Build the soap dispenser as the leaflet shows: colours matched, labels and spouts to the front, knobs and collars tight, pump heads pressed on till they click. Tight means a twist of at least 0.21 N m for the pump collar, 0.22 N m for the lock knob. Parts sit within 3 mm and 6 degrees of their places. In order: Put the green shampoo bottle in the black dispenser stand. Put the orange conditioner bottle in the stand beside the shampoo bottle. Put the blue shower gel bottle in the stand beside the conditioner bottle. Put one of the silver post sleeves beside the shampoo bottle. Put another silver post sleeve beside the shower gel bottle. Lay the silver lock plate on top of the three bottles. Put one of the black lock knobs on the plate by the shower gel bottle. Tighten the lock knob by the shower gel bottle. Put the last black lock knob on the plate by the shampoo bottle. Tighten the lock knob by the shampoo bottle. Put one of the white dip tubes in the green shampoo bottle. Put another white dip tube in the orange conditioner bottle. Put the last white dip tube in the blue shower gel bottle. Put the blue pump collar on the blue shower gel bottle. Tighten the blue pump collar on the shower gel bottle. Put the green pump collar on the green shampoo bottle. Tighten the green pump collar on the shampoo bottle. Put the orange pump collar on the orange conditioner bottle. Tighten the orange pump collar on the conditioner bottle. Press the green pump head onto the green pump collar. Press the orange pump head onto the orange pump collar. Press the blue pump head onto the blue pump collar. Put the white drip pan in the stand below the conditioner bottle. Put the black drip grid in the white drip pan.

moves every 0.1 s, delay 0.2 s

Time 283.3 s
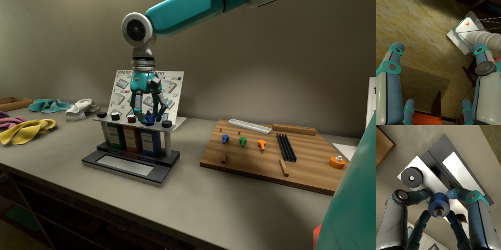C523 R472537353500600500402500518042t500472623i527500623m500527624r473500624e540458347 L399470221500600500570500572126t500573623i573500623m500427623r427500623e384450158 E454523

R501499500500443500500e502505501
R501498500500443500500
R500498499501443500500
R500498499501443500500e499501500
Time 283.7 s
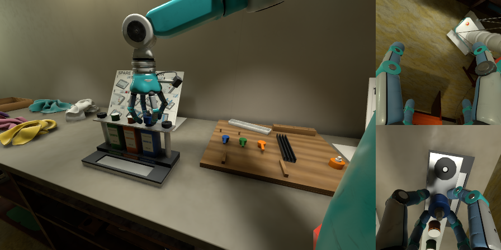C523 R472538354500600500423500436042t500472623i527500623m500527624r473500624e541460347 L399471221500600500570500572126t500573623i573500623m500427623r427500623e384450158 E454523

R501498499500443500500
R501498500500443500500
R501498500500443500500
R500498500501443500500e501500500
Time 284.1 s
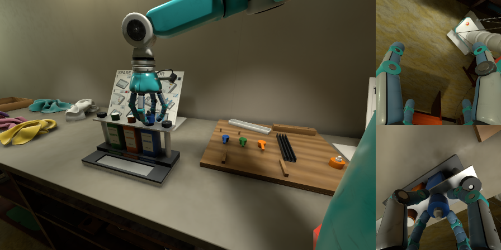C523 R472537353500600500498500400042t500472623i527500623m500527624r473500624e541461348 L399471221500600500570500572126t500573623i573500623m500427623r427500623e384450158 E454523

R500498499501443500500
R500498499500443500500
R501499499500446500500
R501498500500466500500
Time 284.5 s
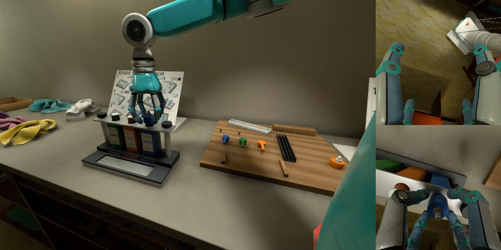C523 R472537354500600500575500433042t500472623i527500623m500527624r473500624e542463348 L399471221500600500570500572126t500573623i573500623m500427623r427500623e384450158 E454523

hold
hold
hold
Rt500504500i496500500m500495499r506500499
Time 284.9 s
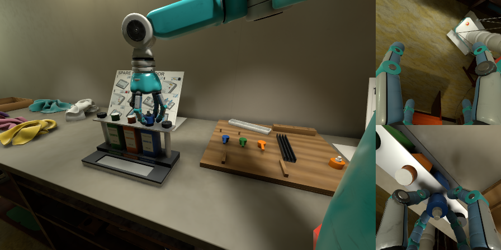C523 R472537354500600500595500469042t500472623i527500623m500527624r473500624e542464348 L399471221500600500570500572126t500573623i573500623m500427623r427500623e384450158 E454523

R501498499500502500500t500505500i495500500m500494499
R501498499500504500500i495500500m500494500r506500500
R501498499500509500500t500505500i495500500m500495500r505500500e499495499
R500499500500527500500t500505500i495500500m500495500r505500500
R500498500500546500500t500503500i495500500m500495500r501500500
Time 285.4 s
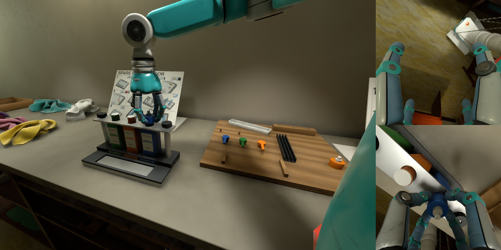C523 R472537353500600500594500466032t500477623i523500623m500523623r478500623e542464348 L399471221500600500570500572126t500573623i573500623m500427623r427500623e384450158 E454523

R501498500500555500500t500501499i498500499m500498499r503500499
R501499499500557500500t500506497i491500495m500490495r510500495e499497500
R501499499500557500500t500511495i485500492m500484492r518500491
R501498500500557500500t500513494i483500491m500483491r519500490e497495499
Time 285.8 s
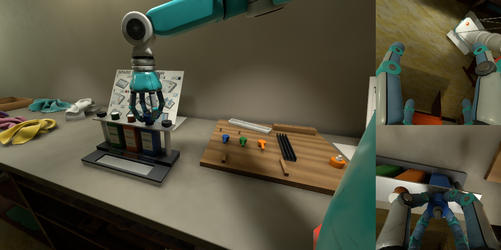C523 R472537354500600500559500419028t500479624i521500624m500520624r479500624e542462348 L399470221500600500570500572126t500573623i573500623m500427623r427500623e384449159 E454523

R501498500500558500500i484500492r518500491
R501498500500558500500m500483492
R501498500500557500500i483500492m500482491r519500491e499495499
R501498500500557500500t500513494i482500491m500481490r520500490
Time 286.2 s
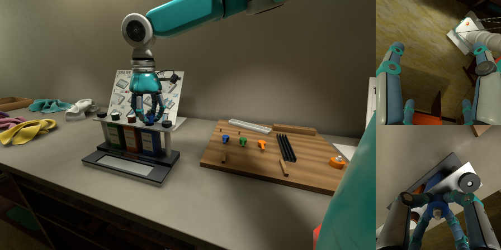C523 R472537353500600500477500403025t500480623i519500622m500519623r480500623e541461348 L399471221500600500570500572126t500573623i573500623m500427623r427500623e384450158 E454523

R501498500500557500500
R502498500500557500500e499495499
R502498500500557500500
R502498499500557500500e499495499
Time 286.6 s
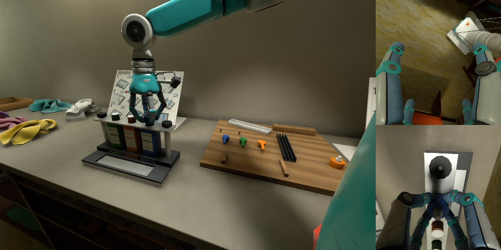C523 R472538353500600500407500464025t500480622i519500622m500519623r481500623e541460347 L399471221500600500570500572126t500573623i573500623m500427623r427500623e384450158 E454523

R502498499500558500500
R502498500500558500500e497493498
R501498500500557500500
R501498500500557500500
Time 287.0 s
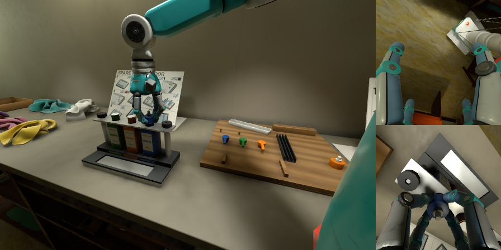C523 R472538353500600500412500548025t500480623i519500622m500519623r481500623e540458347 L399471221500600500570500572126t500573623i573500623m500427623r427500623e384450158 E454523

R502498499500557501500e499495499
R501498499500557501500
R501498499500557500500e496494498
R501498499500557500500
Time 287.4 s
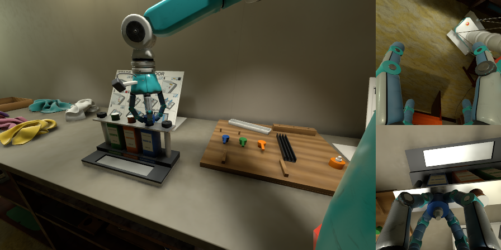C523 R472538353500600500479500598025t500480623i519500622m500519623r481500623e539456346 L399471221500600500570500572126t500573623i573500623m500427623r427500623e384450158 E454523

R501498499500557500500e498494498
R501498499500557500500
R501498499500557501500e497491497
R501498499500554501500
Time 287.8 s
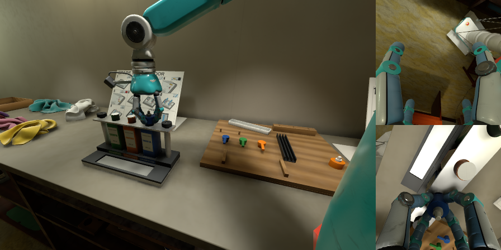C523 R472538353500600500560500580025t500480623i519500622m500519623r481500623e537453345 L399471221500600500570500572126t500573623i573500623m500427623r427500623e384450158 E454523

R500497500500534500500
hold
hold
R501498499
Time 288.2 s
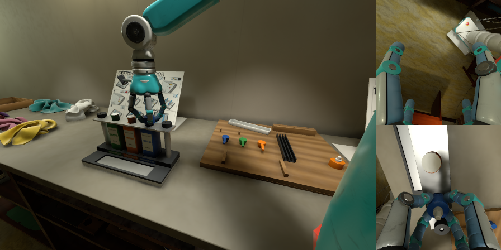C523 R472538354500600500595500530025t500480623i519500622m500519623r481500623e536451345 L399471221500600500570500572126t500573623i573500623m500427623r427500623e384450158 E454523

Rt500510495i486500494m499485493r515500493
R501498500500499500500t500503498i495500498m500495498r505500498
R501498500500498500500t500499500i501500500m500501500r499500500
R501498499500496500500t500498500i502500500m500502500r498500500
R500498499500492500500t500497500i503500500m500503500r497500500
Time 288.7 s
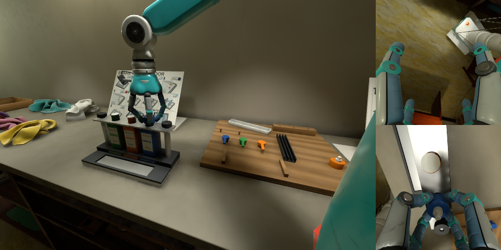C523 R472538354500600500595500531026t500480623i520500623m500519623r480500623e536451345 L399471221500600500570500572126t500573623i573500623m500427623r427500623e384450158 E454523

R500498499500473500500t500496500i504500500m500504500r496500500
R501498500500454500500t500496500i505500500m500506500r495500500e503505502
R501498500500445500500
R501498500501443500500
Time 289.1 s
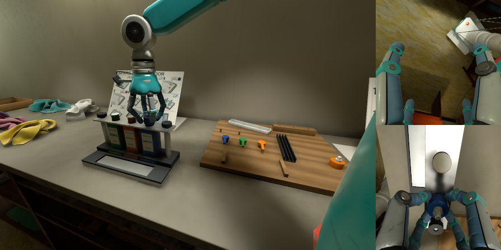C523 R472538353500600500582500558034t500475623i524500623m500523623r476500623e537452345 L399471221500600500570500572126t500573623i573500623m500427623r427500623e384450158 E454523

R501498499501443500500e503505502
R500498499500443500500
R500498499500443500500e502504501
R501499500500443500500
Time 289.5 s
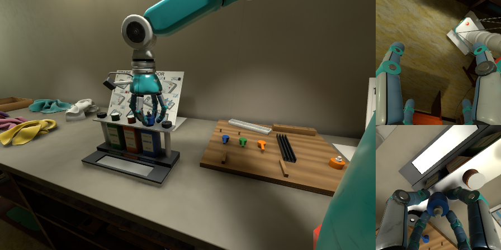C523 R472538354500600500510500599040t500473623i527500623m500527623r473500623e538455346 L399471221500600500570500572126t500573623i573500623m500427623r427500623e384450158 E454523

R501498500500443500500
R501498499500443500500e501503501
R501498499500443500500
R500497499500443500500
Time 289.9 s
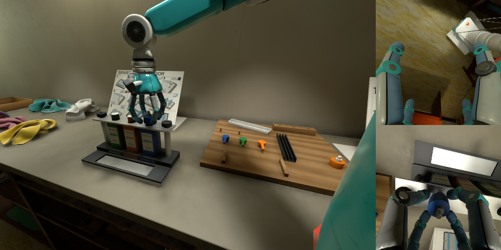C523 R472538354500600500431500573040t500473623i527500623m500527623r473500623e539457347 L399470221500600500570500572126t500573623i573500623m500427623r427500623e384450158 E454523

R500498500501443500500
R501499500501443500500e501504501
R501498499500443500500
R501498499500443500500e502503501
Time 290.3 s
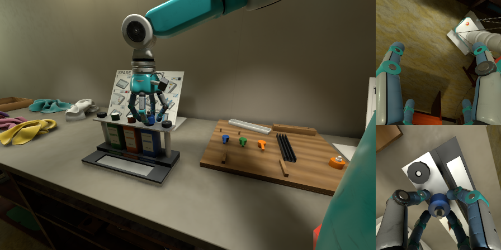C523 R472538354500600500400500495040t500473623i527500623m500527623r473500623e540459347 L399471221500600500570500572126t500573623i573500623m500427623r427500623e384450158 E454523

R501499500500443500500
R500498500500443500500
R500498499501443500500e501501500
R500498499501443500500
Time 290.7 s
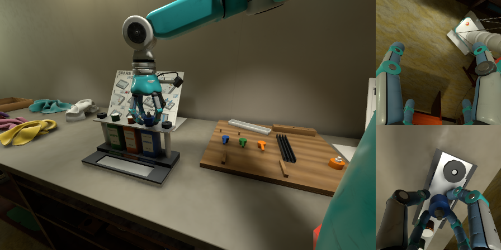C523 R472538354500600500438500421040t500473623i527500623m500527623r473500623e541461348 L399471221500600500570500572126t500573623i573500623m500427623r427500623e384450158 E454523

R501498499500443500500
R501498499500443500500e502504501
R501498500500443500500
R500498499500443500500e500501500
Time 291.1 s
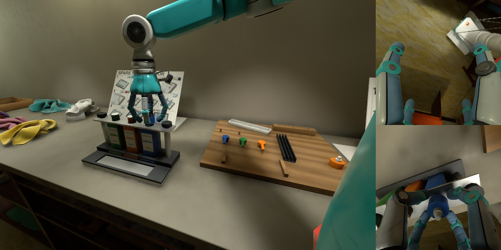C523 R472538353500600500520500402040t500473623i527500623m500527623r473500623e541463348 L399471221500600500570500572126t500573623i573500623m500427623r427500623e384450158 E454523

R500499499501443500500
R500498500501447500500
R501498500500467500500
R501498499500488500500
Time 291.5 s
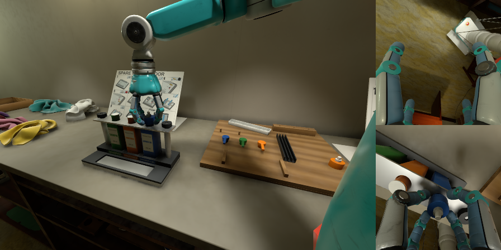C523 R472538353500600500581500442040t500473623i527500623m500527623r473500623e541464348 L399471221500600500570500572126t500573623i573500623m500427623r427500623e384450158 E454523

R501498499
hold
Rt500503500i497500500m500496500r504500500
R501498500500501500500t500504500i496500500r505500500
R501498500500503500500m500495500r505500500
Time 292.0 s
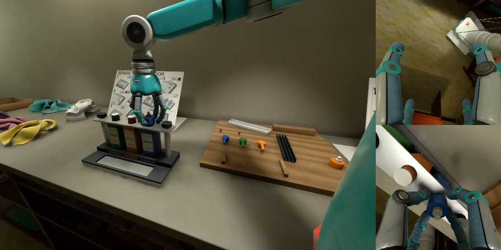C523 R472538353500600500595500468040t500473623i527500623m500527623r473500623e542464348 L399471221500600500570500572126t500573623i573500623m500427623r427500623e384450158 E454523

R500498499500504500500t500504500i496500500m500495500r505500500
R500498499500508501500t500504500i496500500m500495500r505500500
R501498499500527501500t500504500i496500500m500495500r505500500e500497500
R501498500500548500500t500499500i496500500m500499500r500500499
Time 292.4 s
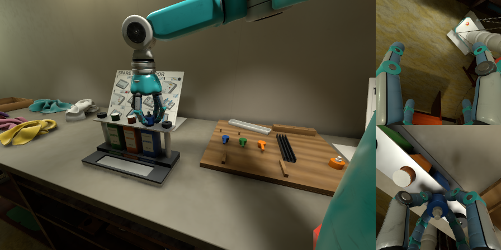C523 R472538353500600500594500465031t500478623i523500623m500522623r478500623e542464348 L399471221500600500570500572126t500573623i573500623m500427623r427500623e384450158 E454523

R501499500500557500500t500503499i497500499m500496499r505500498e498495499
R501499500500558500500t500509496i489500495m500489495r513500494
R501498500500558500500t500514494i483500491m500482491r520500490
R501498500499558500500t500514493i482500491m500481490r522500489e499495499
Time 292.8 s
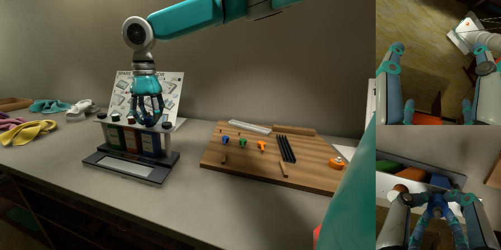C523 R472539354500600500557500418028t500478623i520500623m500520623r479500623e541463348 L399471221500600500570500572126t500573623i573500623m500427623r427500623e384450158 E454523

R501498500500558500500
R501498500500559500500r521500490
R501498500500559500500
R501498500500559500500t500510495i486500493m500484492r518500491e500495499
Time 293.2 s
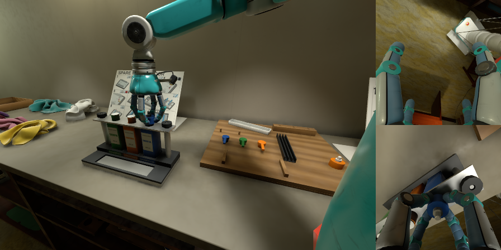C523 R472538353500600500485500401025t500480622i519500622m500519623r480500623e541461348 L399471221500600500570500572126t500573623i573500623m500427623r427500623e384450158 E454523

R501498500500558500500t500512495i484500492m500482491r520500490
R501498500500558500500t500512494i483500491m499481490e500495499
R502498500500559500500
R502498500500559500500m499481490e497492498
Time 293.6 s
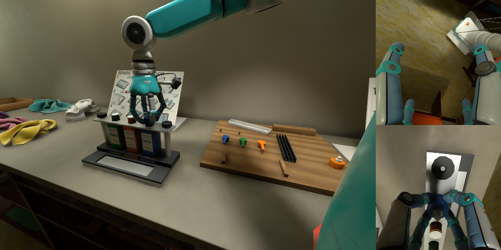C523 R472539354500600500409500459025t500480622i519500622m500519623r480500623e540460347 L399471221500600500570500572126t500573623i573500623m500427623r427500623e384450158 E454523

R502498499500558500500
R502498499500558500500
R502498500500559500500
R501498500500559500500e498493498
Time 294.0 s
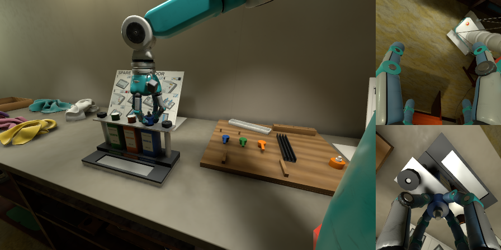C523 R472538353500600500410500544025t500480622i519500622m500519623r481500623e539458347 L399471221500600500570500572126t500573623i573500623m500427623r427500623e384450158 E454523

R501498500500558500500
R501498500500556500500
R501498499500545501500
R501498499500533501500e500495499
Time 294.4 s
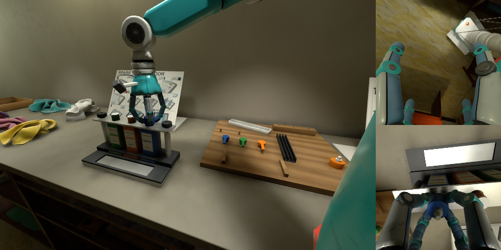C523 R472539354500600500477500597025t500480622i519500622m500519623r481500623e538456346 L399471221500600500570500572126t500573623i573500623m500427623r427500623e384450158 E454523

R501498499500528500500
R501499499500491500500
hold
hold
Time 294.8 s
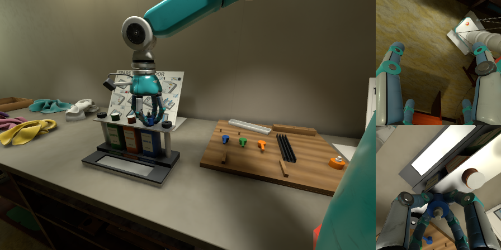C523 R472539353500600500531500595026t500480622i519500622m500519623r481500623e538455346 L399471221500600500570500572126t500573623i573500623m500427623r427500623e384450158 E454523

hold
hold
R501498500500511500500t500509496i489499495m499487494r514499493
R501498500500520500500i489499495m499487494
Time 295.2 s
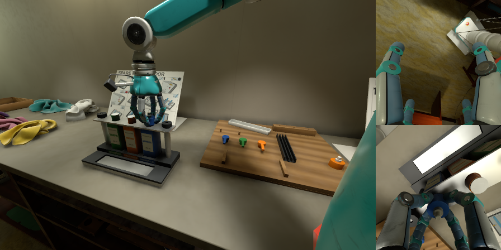C523 R472539353500600500514500599025t500480622i519500622m500519623r481500623e538456346 L399471221500600500570500572126t500573623i573500623m500427623r427500623e384450158 E454523

R500498499501515500500i487499495m499486494r515499493
Rt500511495i485499493m499484492r517499492
R501498499500502500500t500513494i483499492m499482491r519499491
Ri482499491m499481490r520499490
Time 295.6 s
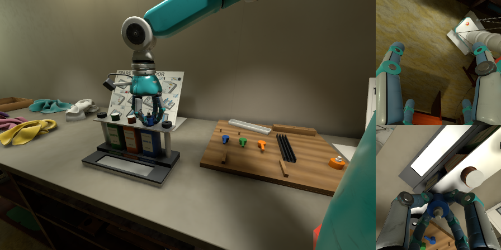C523 R472539353500600501532500595026t500480622i520500622m500519623r481500623e538455346 L399471221500600500570500572126t500573623i573500623m500427623r427500623e384450158 E454523

Rt500510496i486499494m499485493r515499493
Rt500503499i495500498m500495498r505500498
R501499500t500499500i501500500m500501500r499500500
Rt500498500i502500500m500502500r498500500
R500499499500502500500t500497500i503500500m500503500r497500500
Rt500496500i504500500m500504500r496500500
Rt500495500i505500500m500506500r494500500
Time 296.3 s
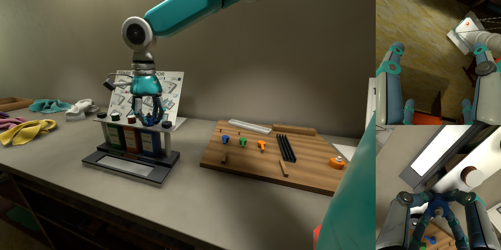C523 R472539354500600500532500595029t500478623i522500623m500521623r479500623e538455346 L399471221500600500570500572126t500573623i573500623m500427623r427500623e384450158 E454523

Rt500497500
hold
hold
hold
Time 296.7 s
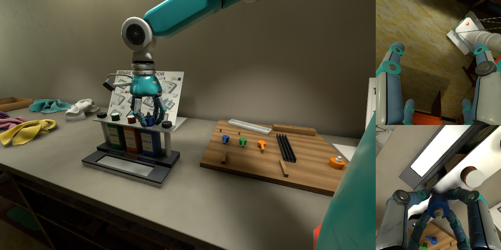C523 R472539353500600500533500594039t500473623i526500623m500525623r475500623e538455346 L399471221500600500570500572126t500573623i573500623m500427623r427500623e384450158 E454523

R501497500t500499500
hold
R501494499
R500491499
R500485499
